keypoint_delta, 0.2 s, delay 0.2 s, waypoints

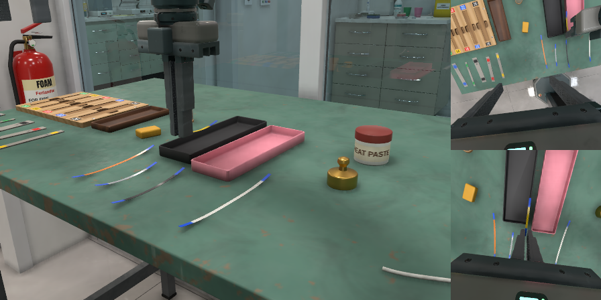R -76 202 662, -1 100 -1, 78 0 -62, 7. L -323 22 707, 0 100 0, 74 0 -67, 128. Camera 272, -1 34 94, 100 2 0

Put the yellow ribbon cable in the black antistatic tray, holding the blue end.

R504534563499499506506499502 L500500500
